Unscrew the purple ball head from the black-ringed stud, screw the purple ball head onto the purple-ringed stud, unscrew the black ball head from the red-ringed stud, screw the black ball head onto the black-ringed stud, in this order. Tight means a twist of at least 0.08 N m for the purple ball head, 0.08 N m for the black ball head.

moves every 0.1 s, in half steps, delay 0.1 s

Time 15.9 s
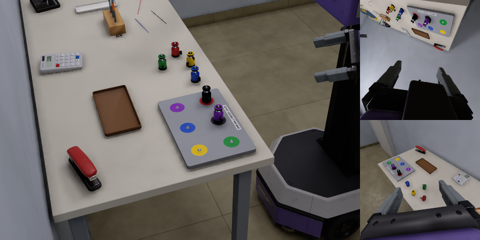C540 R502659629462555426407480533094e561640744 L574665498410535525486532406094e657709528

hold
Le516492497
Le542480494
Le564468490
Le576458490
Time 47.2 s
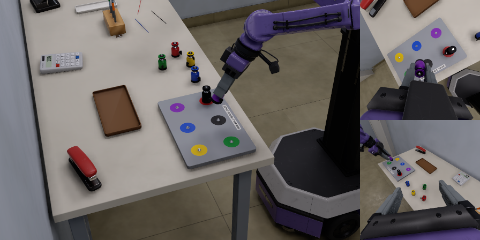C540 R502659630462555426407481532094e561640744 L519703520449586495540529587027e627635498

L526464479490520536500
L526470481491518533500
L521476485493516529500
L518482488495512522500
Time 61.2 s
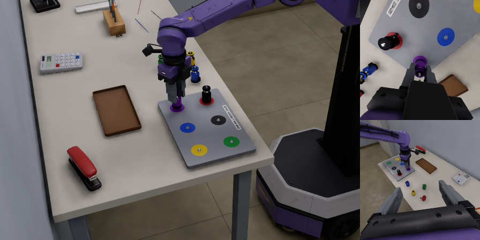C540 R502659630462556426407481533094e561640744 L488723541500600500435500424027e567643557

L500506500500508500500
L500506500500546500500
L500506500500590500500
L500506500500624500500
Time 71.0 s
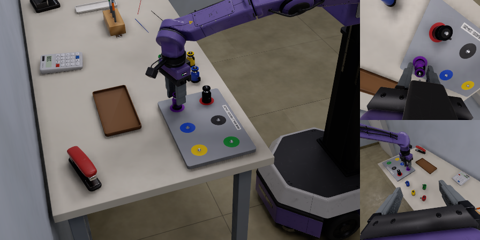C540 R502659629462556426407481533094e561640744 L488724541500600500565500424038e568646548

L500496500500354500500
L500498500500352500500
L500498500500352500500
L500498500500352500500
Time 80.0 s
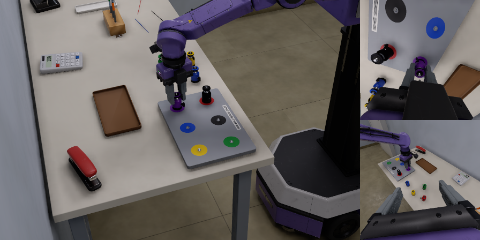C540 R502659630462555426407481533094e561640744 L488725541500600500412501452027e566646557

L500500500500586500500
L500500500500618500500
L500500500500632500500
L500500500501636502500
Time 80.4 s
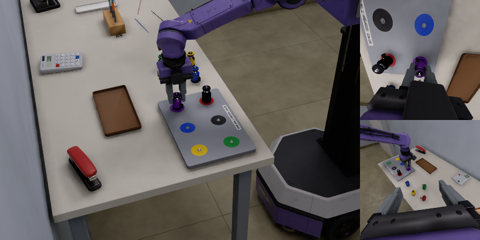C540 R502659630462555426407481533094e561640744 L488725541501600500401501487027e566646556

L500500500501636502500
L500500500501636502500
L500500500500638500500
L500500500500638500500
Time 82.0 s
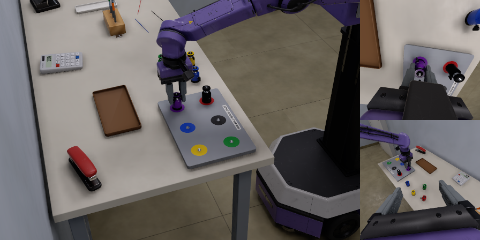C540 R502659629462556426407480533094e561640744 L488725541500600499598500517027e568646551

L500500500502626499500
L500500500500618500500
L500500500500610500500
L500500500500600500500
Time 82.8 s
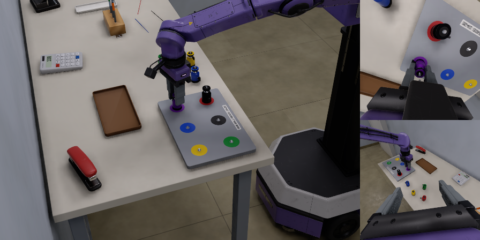C540 R502659629462556426407481533094e561640744 L488725541500600500548500412028e568648549

L501500502501524502500
hold
L500500500500504500500
hold
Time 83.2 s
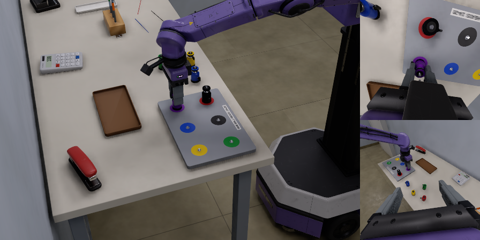C540 R502659629462555426407481533094e561640744 L488725541500600500531500405027e568647548

hold
hold
L500500500500502500511
hold
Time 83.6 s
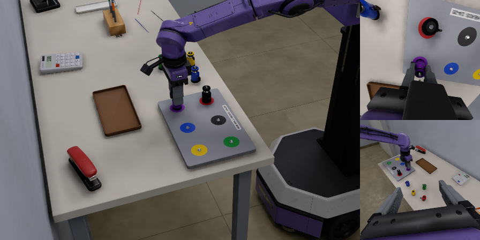C540 R502659630462556426407481533094e561640744 L488725541500600500531500405027e568647548

hold
hold
L500492500500500500518
L500478500
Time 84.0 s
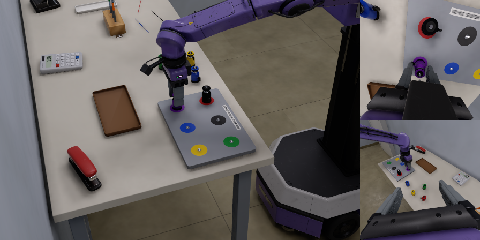C540 R502659630462555426407481533094e561640744 L488725541500600500530500405052e568647548

L503456500e509468485
L506432501
L523422507
L554424516
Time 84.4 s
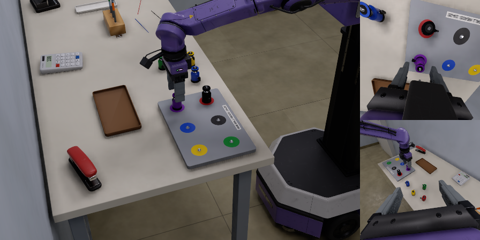C540 R502659629462556426407481533094e561640744 L488716541500600500530500405056e570640545

L581446527
L599476530
L596502530
L581520524
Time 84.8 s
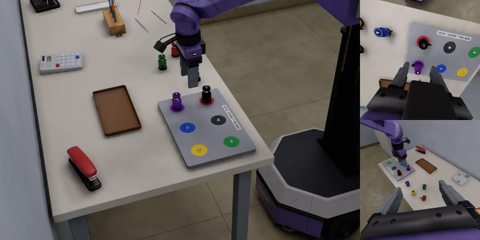C540 R502659630462555426407481532094e561640744 L500709545499600500530500405056e577624540

L561524518
L539524510
L521518506
L510512502
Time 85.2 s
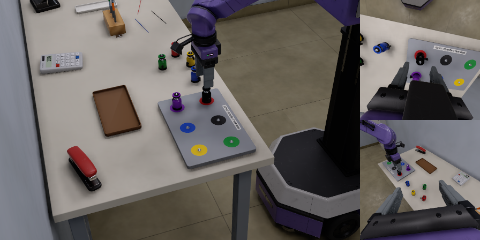C540 R502659629462555426407481533094e561640744 L509713548500600500530500405056e582617537

hold
hold
hold
hold
L501514502
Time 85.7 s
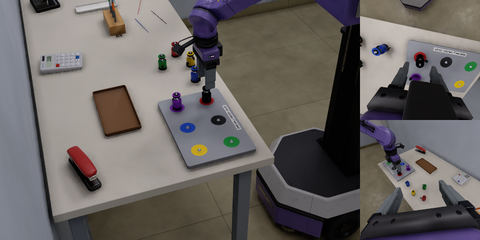C540 R502659629462556426407481533094e561640744 L510714548500600500530500405056e582617536

L503528500
L503544500
L502548499500500500488
L500544500
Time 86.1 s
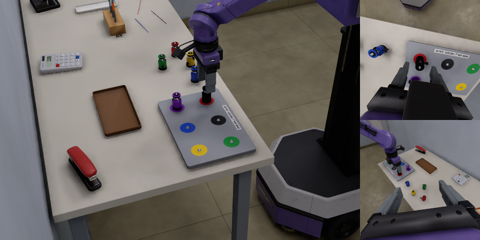C540 R502659630462555426407481533094e561640744 L510719548500600500530500405056e581619536

L500534500
L501522502
L500512500
hold
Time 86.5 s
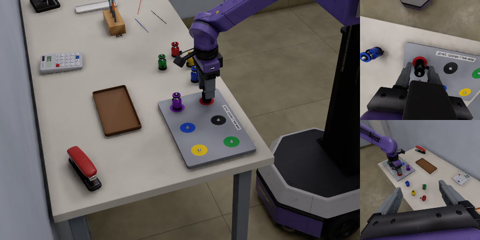C540 R502659630462556426407481533094e561640744 L510724548500600500530500405044e579622537

hold
hold
L500500500500500500460
L501500502500500500460
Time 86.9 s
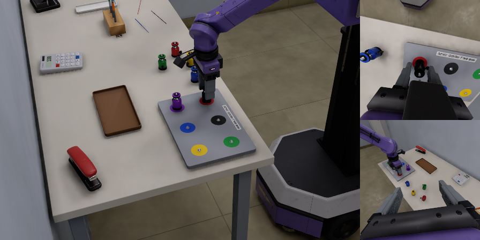C540 R502659629462556426407481533094e561640744 L510725548500600500530500405041e579622537

L500500500500500500472
hold
L500500500500476500500
L500500500500432500500
L500500500500390500500
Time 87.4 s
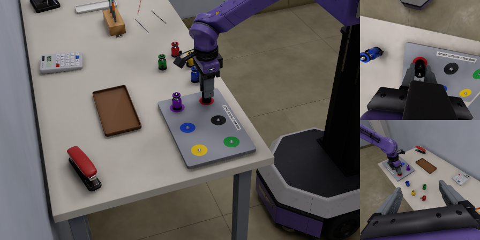C540 R502659629462556426407481533094e561640744 L510725548500600500532500405027e579622537

L500500500500364500500
L502500499500356500500
L502500499500356500500
L502500499500356500500
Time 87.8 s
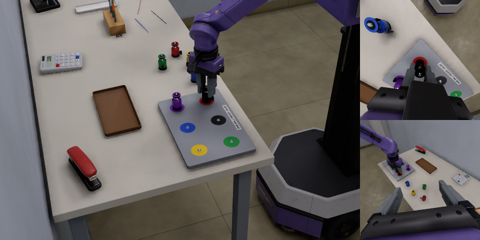C540 R502659630462556426407481533094e561640744 L510725548500600500589500455027e577619545

L502500499500356500500
L502500499499354498500
L502500499499354498500
L502500499499354498500
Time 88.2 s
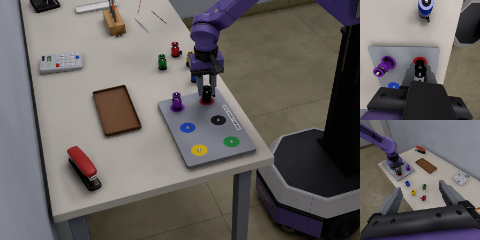C540 R502659630462556426407481533094e561640744 L510725548500600501594500534027e576617553

L503500500499356498500
L503500500499356498500
L503500500500356500500
L503500500500356500500e495504535
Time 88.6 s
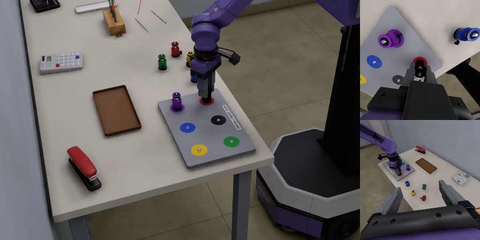C540 R502659629462556426407481533094e561640744 L510724548500600500549500587027e575616559

L503500500500354500500e496504521
L503500500502354499500e499502506
L503500500502356499500e498502501
L503500500502356499500e500502503
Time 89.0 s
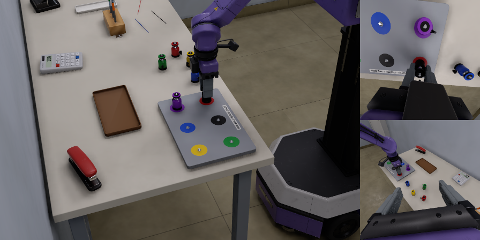C540 R502659630462556426407481533094e561640744 L510724548500600500459500591027e574617564

L503500500500356500500e500500500
L503500500500354500500e500500497
L503500500500356500500e499500496
L503500500502356499500e500500500
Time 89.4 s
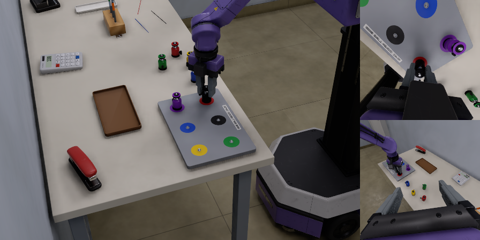C540 R502659630462556426407481533094e561640744 L510724548500600500410500543027e574617564

L503500500500356500500e499500498
L501500502500380500500e501500494
L501500502500422500500
hold
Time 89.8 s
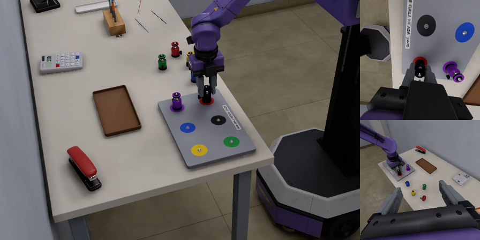C540 R502659630462555426407481533094e561640744 L510724548500600500406500465027e574617564

hold
hold
hold
L503498500500536500511
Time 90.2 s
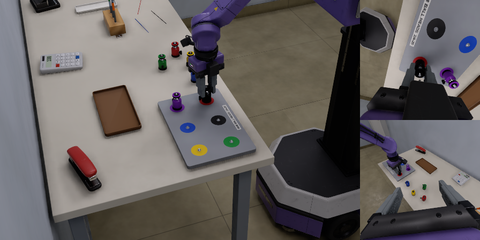C540 R502659629462556426407481533094e561640744 L510724548500600500413500451027e574617564

L503498500500574500500
L501496502500612500500
L500494500500632500500
L499496498500642500500
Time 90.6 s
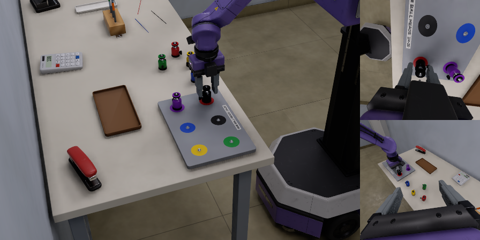C540 R502659630462555426407481533094e561640744 L511724548500600500402500480038e575616561

L499496498500646500500
L500498500502648499500
L500498500500648500500
L500500500500648500500
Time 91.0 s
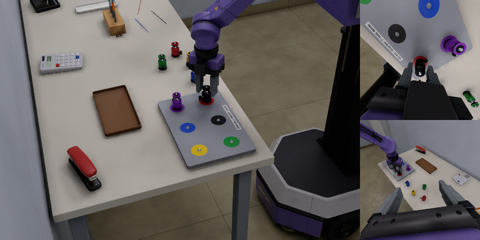C540 R502659630462555426407481533094e561640744 L511724548500600500418500557038e576616553

L500500500500648500500e511516440
L500500500500648500500
L500498500500648500500
L500500500500648500500
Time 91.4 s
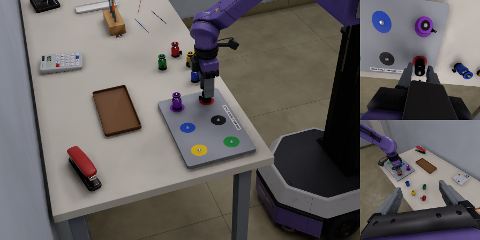C540 R502659630462555426407481533094e561640744 L510724548500600500499500600038e578619542

L500500500500648500500
L500500500500646500500
L500500500500646500500
L500500500500646500500e512534454
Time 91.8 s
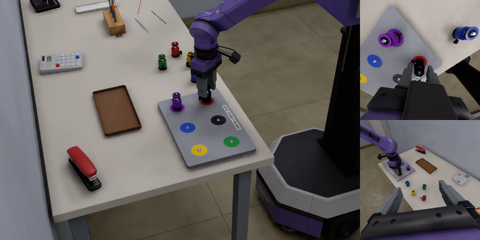C540 R502659630462555426407481533094e561640744 L511723548500600500573500568038e580623534

L500500500500648500500
L499500498500648500500
L499502498500648500500
L500504500500648500500
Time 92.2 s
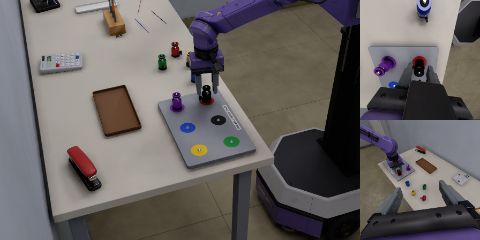C540 R502659629462556426407481533094e561640744 L510724548500600500600500502038e581628529

L500504500501648502500e509540467
L500504500501648502500
L502504499501640502500
L502502499500602500500
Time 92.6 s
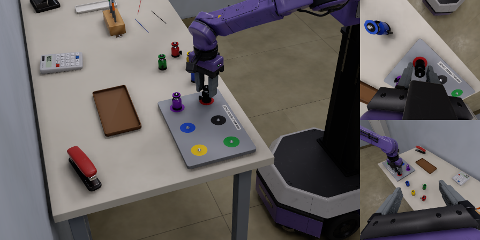C540 R502659630462555426407481533094e561640744 L510724548500600500569500427038e583634524

hold
hold
L500500500500504500462
hold
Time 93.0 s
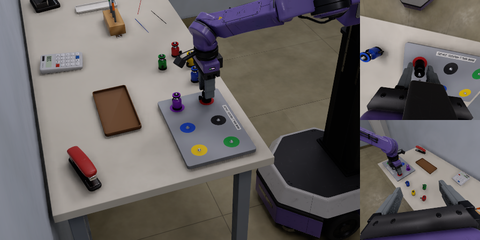C540 R502659629462556426407481533094e561640744 L511724548500600500530500405038e583636522

hold
hold
L500500500500492500500
L500500500500454500500
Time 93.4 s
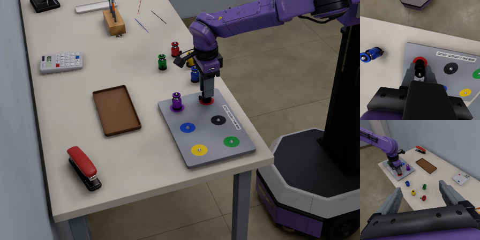C540 R502659630462555426407481533094e561640744 L511724548500600500530500405027e583636522

L500500500500410500500e496482511
L500500500500376500500
L500500500500362500500
L500500500500356500500
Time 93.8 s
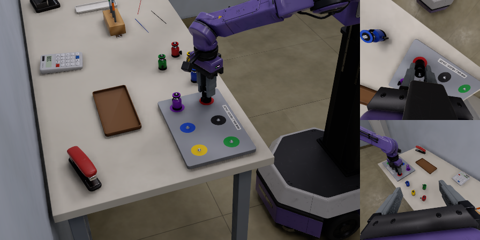C540 R502659630462555426407481533094e561640744 L510724548500600500571500430027e583634524

L500500500500356500500e493466529
L502500499500354500500
L502500499500354500500
L502500499499354498500e490470536
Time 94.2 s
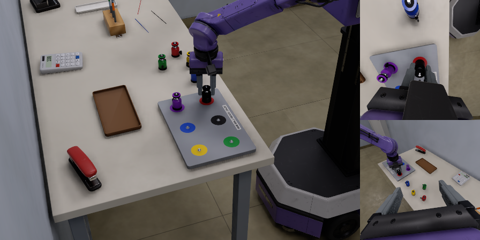C540 R502659630462556426407481533094e561640744 L510724548500600501599500514027e581627530

L502500499499356498500
L502500499499356498500
L503500500499356498500
L503500500499354498500
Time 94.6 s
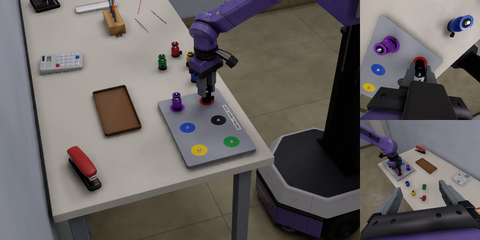C540 R502659630462556426407481533094e561640744 L510724548499600500566500575027e580623535

L503500500500354497500e489478547
L503500500502354499500
L503500500500356500500
L503500500500356500500
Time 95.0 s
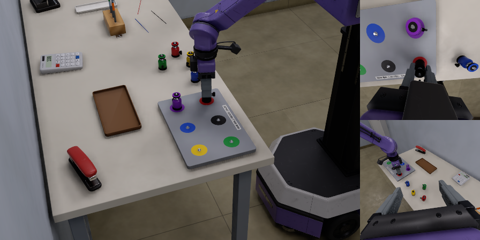C540 R502659629462556426407481533094e561640744 L510724548500600500479500598027e577618545

L503500500500356500500
L503500500502354499500
L503500500500354500500e492494548
L503500500500354500500
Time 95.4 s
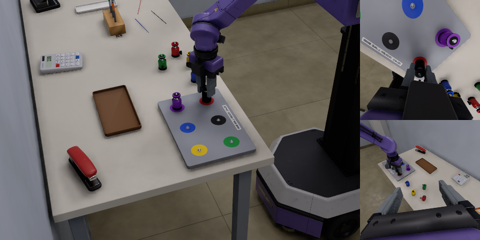C540 R502659630462556426407481533094e561640744 L510724548500600500414500552027e576617553

L503500500500356500500
L503500500500356500500
L503500500500362500500
L501500502499400498500
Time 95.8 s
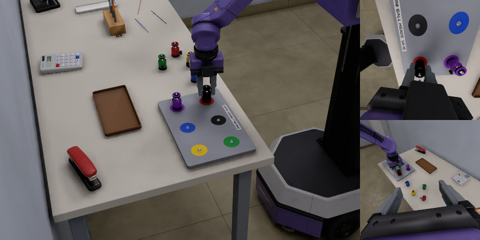C540 R502659630462556426407481533094e561640744 L510724548500600500401500483027e575616559

hold
L501500502499480498500
hold
hold
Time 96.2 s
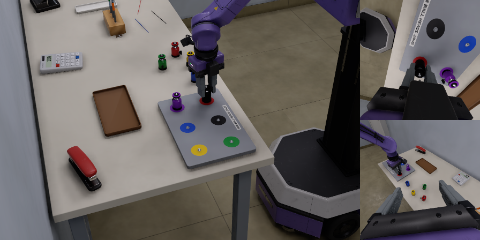C540 R502659629462556426407481533094e561640744 L510724548500600500413500451027e574617564

hold
L501500502500536500511
L501498502500574500500
L501496502500612500500
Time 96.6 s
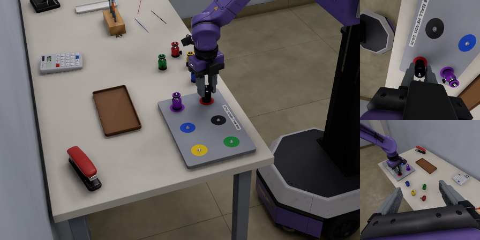C540 R502659630462555426407481533094e561640744 L511724548500600500407500464038e575616563

L500494500500632500500
L500496500500642500500
L500498500502646499500
L500498500502648499500e509508438
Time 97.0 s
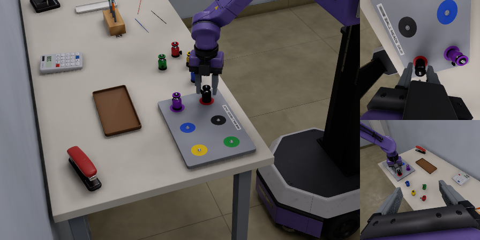C540 R502659630462555426407481533094e561640744 L510723548500600500404500529038e576616557

L499498498500648500500
L499500498500648500500
L502500499500648500500
L500500500500648500500
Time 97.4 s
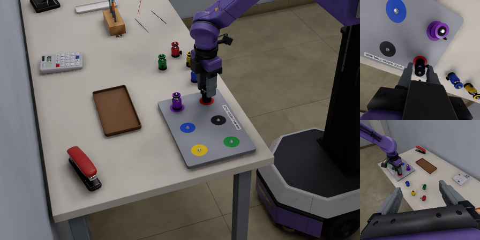C540 R502659629462555426407481533094e561640744 L510723548500600500458500591038e577617548

L500500500500648500500
L500500500500648500500
L500500500500648500500e511528447
L500500500500648500500
